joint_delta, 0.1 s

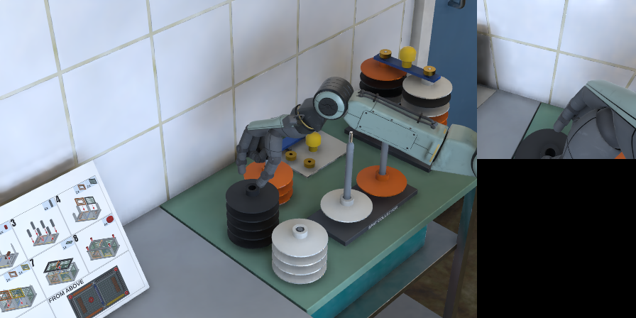R joints -35 10 95 2 -62 35, 554 388 173, -6 42 -90, 99 15 0, 25, tips 19 26 148, 20 87 150, 8 52 89, -14 48 79. Torso joints 794. Base. Camera -613 1113 1213, 70 -41 -59, -53 -85 -3

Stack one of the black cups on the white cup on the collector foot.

R500499492501509499501t500500500i500499500m500500500r500500500 B500500500
